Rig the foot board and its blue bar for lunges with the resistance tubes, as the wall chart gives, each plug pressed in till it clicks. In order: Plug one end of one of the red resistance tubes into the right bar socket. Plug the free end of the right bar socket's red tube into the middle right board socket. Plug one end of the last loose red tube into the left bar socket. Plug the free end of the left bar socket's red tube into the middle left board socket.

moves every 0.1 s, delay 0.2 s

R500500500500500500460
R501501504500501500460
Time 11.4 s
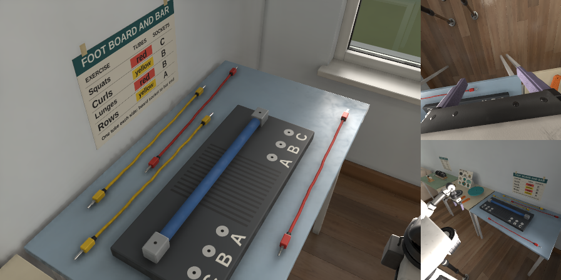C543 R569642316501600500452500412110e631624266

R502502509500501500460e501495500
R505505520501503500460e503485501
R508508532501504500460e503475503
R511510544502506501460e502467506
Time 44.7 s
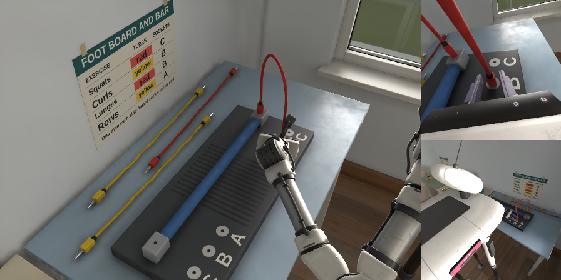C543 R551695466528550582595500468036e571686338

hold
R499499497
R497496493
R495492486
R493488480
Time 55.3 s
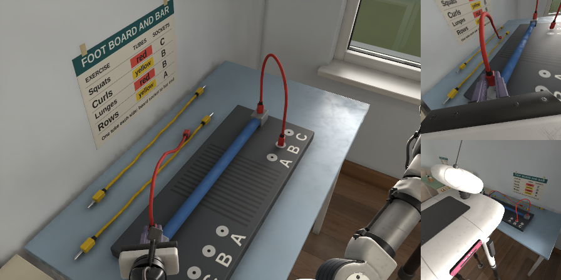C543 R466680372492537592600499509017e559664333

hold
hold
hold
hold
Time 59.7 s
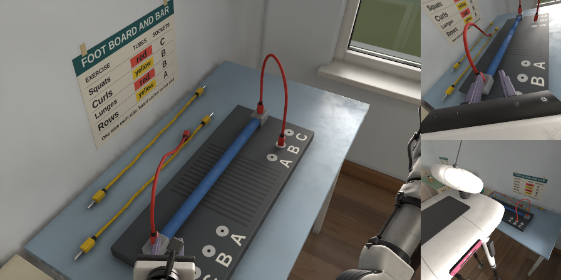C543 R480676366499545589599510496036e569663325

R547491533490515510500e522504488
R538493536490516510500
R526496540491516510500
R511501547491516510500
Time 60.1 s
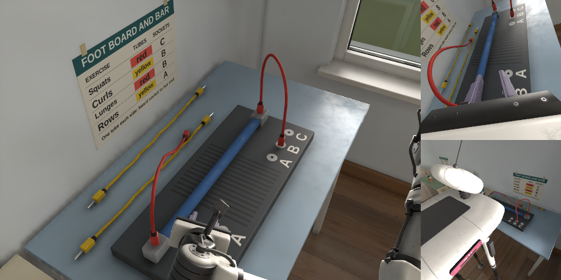C543 R498672379509558581594522474036e577666320

R499506551490515510500e472490514
R490508554490515510500e464485519
R487509555490515510500e461483524
R485509555490515510500e460484529
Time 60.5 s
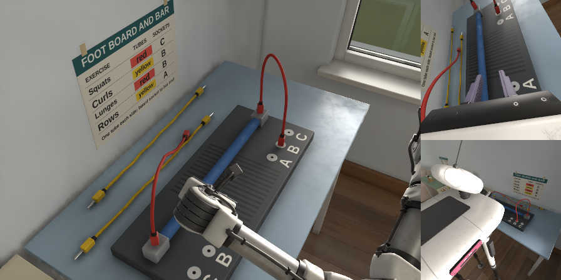C543 R499674399516571569582529451036e567662325

R485508555490514511500e461483532
R486509555491514511500e463483535
R486509555491514511500e464482539
R485509555490514511500e466481543
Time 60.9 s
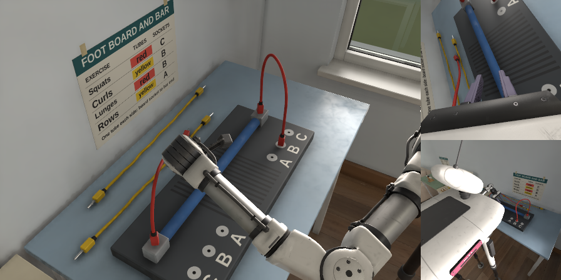C543 R493677422518582554565531431036e551655338

R485509555490514511500e467481548
R485508556490514511500e471482551
R485509555490514511500e475482553
R485509555490515511500e478482558
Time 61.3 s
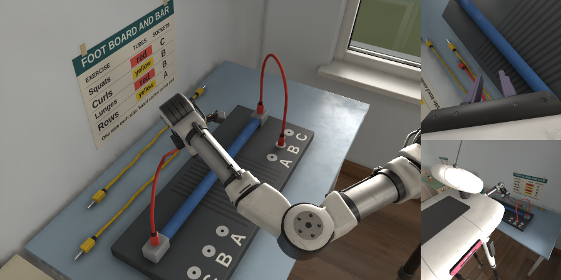C543 R487681444515591538545528415036e538647357

R485509555491515511500e482484561
R486509554491514511500e487484561
R487510549491514511500
R489511540493516509500
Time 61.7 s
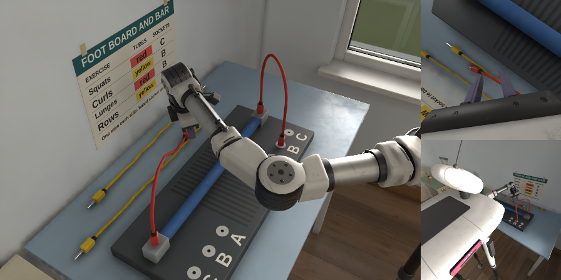C543 R481685466508597523522521405036e530640382

R492512529495518508500
R495511516498519506500
R497508507499521505500
R498504501500530505500e500499502
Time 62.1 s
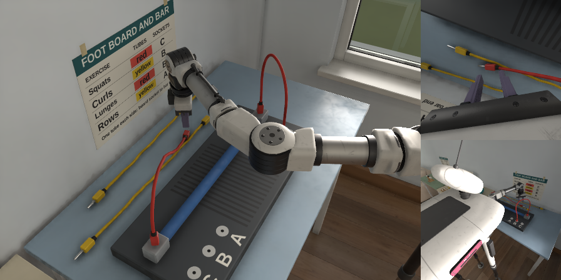C543 R478689479502599514496515401036e530639398

R500502500500539506500e500497499
R500500499501544507500
R500500499500545507500
R500500500500546507500
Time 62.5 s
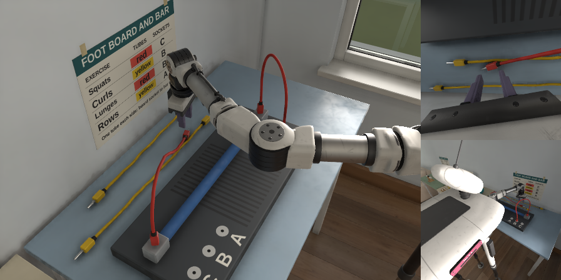C543 R478690480501599514448513416036e530639399

R500500501500546506500e500497502
R500500500500546506500
R500500500500544507500
R500501500500538506500
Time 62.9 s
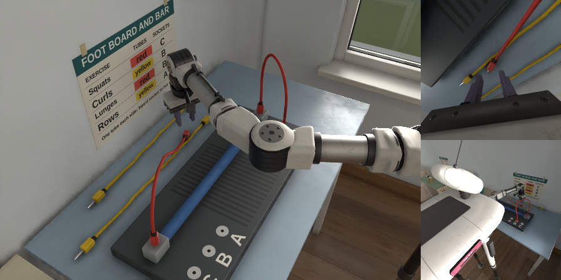C543 R477690480501599514407506465036e530638399

R500500500500530504500
R500500500500518502500
hold
hold
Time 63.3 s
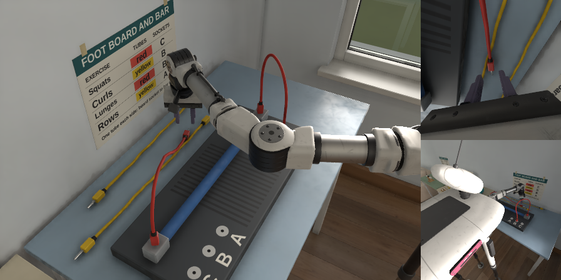C543 R478690480501599514400501506036e530639399

hold
hold
R500504500501500499506
R500509501503501498500e499504500
R500518503505502495500e501509500
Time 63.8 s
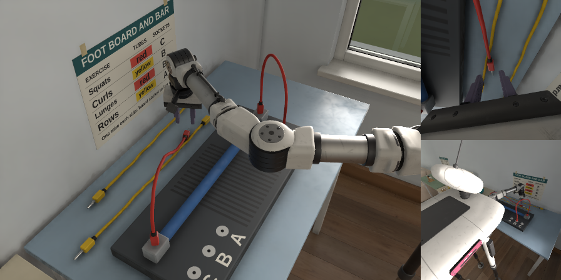C543 R478691480502599515400501508036e530639399

R499524504506503493500
R500526504506503493500
R500523502504502495500
R500518500
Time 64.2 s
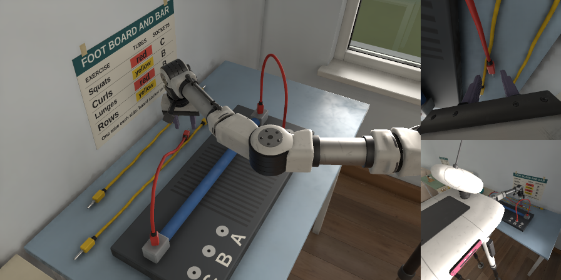C543 R477700481511597522401508512042e530645401

R500514499501500500500
R500510499
R500506499
hold
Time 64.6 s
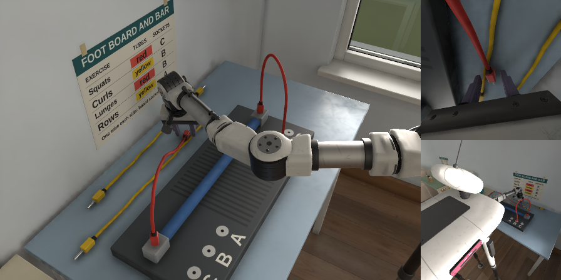C543 R477706481512596524401510513042e531649401

R501501500
R500500500500500500460
R500500500500500500460
R500500500500500500460
hold
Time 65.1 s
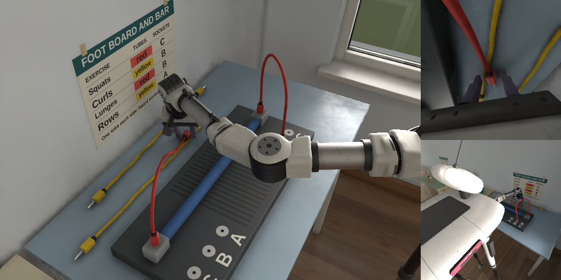C543 R477707481512596524401510513042e531649400

hold
R500500500500500500471
hold
hold
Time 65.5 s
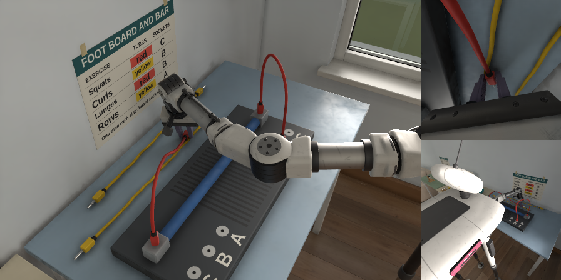C543 R478707481512596524401510513017e531649400

hold
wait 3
R500496500
R500491500499501500500
R500483498498501501500
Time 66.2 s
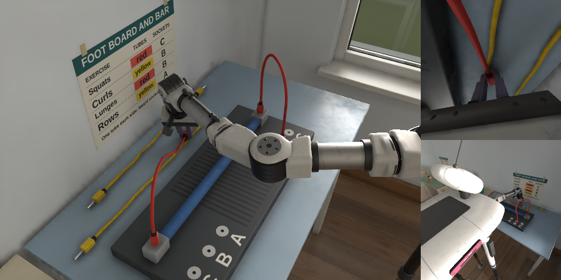C543 R478706481512596524401510513017e531649400

R501477495496502502500
R502473486493503503500e498479491
R503472476490504505500
R504475463487505506500
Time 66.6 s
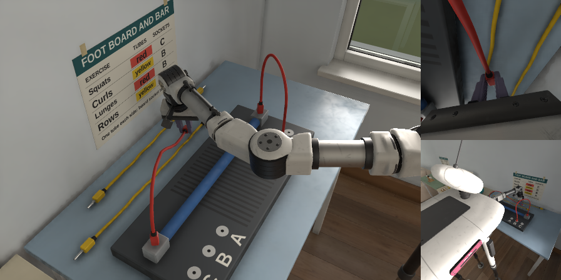C543 R478698478510598518401508515017e530643399

R506478454485506507500
R507481448484507507500
R507481446483508508500
R507482445483507508500e505475465
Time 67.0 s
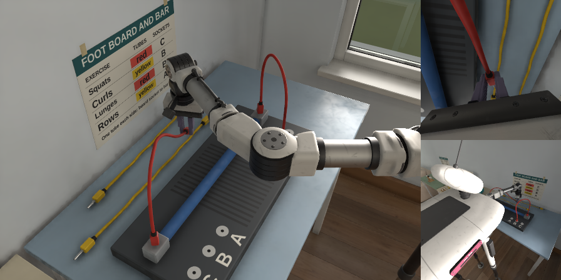C543 R480688461501600498402501522017e529635388

R507482445483507508500e506472468
R507482444483507507500
R507481445483507507500e511469469
R507482445483507508500e514461471
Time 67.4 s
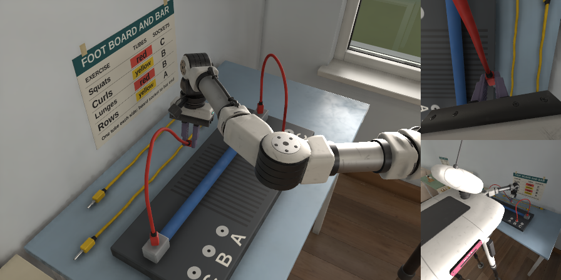C543 R483681439488596476406496533017e532625374

R507483445483507508500e516463472
R508488444483507507500e517473471
R508492444483507507500e518479470
R509499444484507508500e519482471
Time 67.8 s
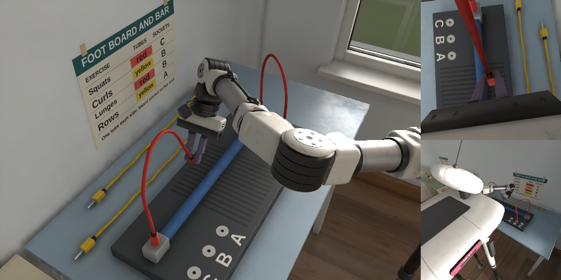C543 R486674416474586456410495543017e538612361

R510503444484507508500
R510506444484507508500e519493471
R509507445484507508500e519496472
R509509449485506507500
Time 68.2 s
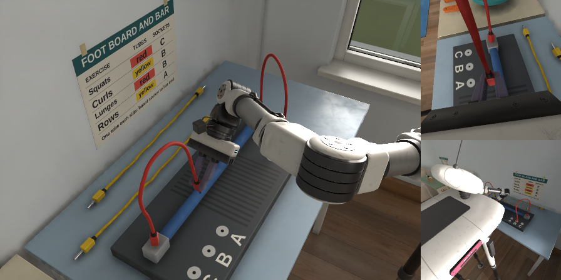C543 R490675393460570441415496553017e546606349

R508510455487505506500
R506511466490504505500
R504512477493503503500
R502511489
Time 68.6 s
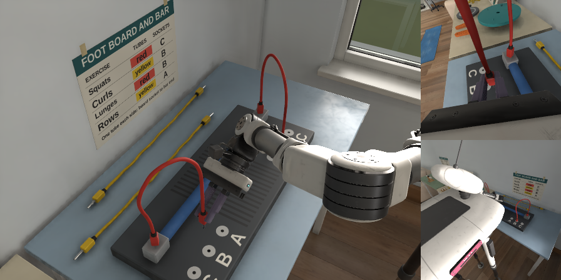C543 R493679375449554433420499560017e553604341

R501508496
hold
R500501500
hold
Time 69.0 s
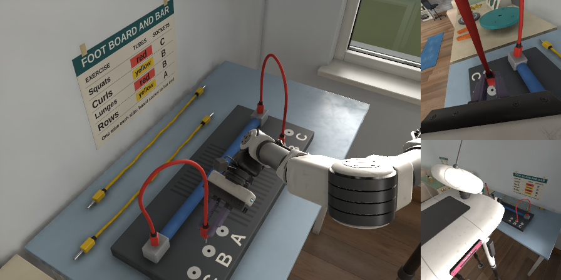C543 R494682372448552432421500561017e553606340

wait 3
R501503499
R503506498
R505510496
R505511496501500500500
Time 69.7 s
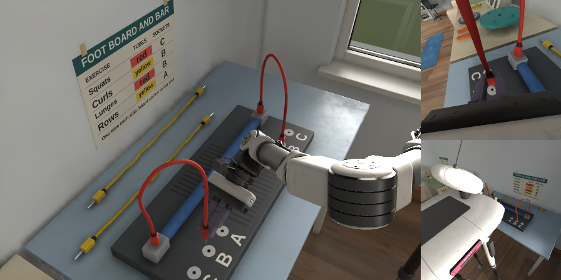C543 R495683372448552432421500561017e553607340

R503511496
R501510497
R500509498
R500509500
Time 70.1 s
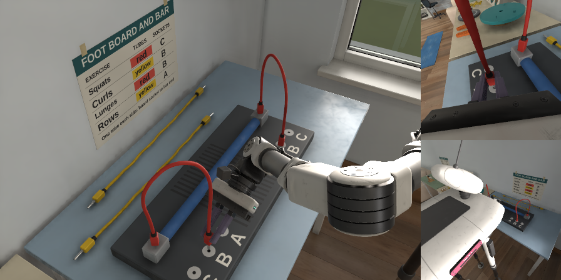C543 R496688370448552433421500561017e553609338

R500507500
R500505500
R500503500
hold
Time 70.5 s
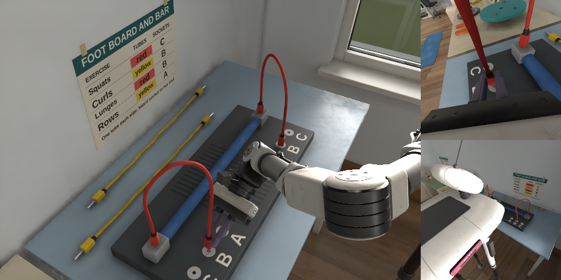C543 R496690370448552433421500561017e552611338

hold
hold
R500503500
R500507500
R500511500
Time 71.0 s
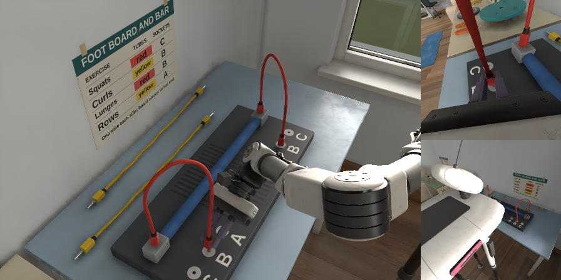C543 R496691370448552433421499561017e551611339

R500515500
R500517500
R500520500e495509503
R500519499
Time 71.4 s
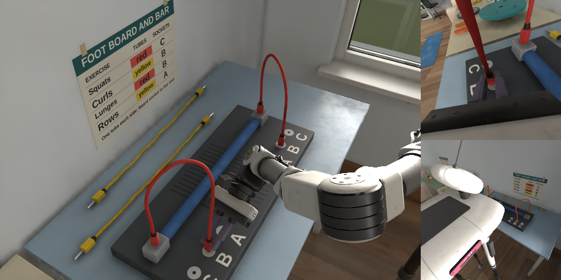C543 R496694370447551432421499561017e550614339

R500516500
hold
hold
hold
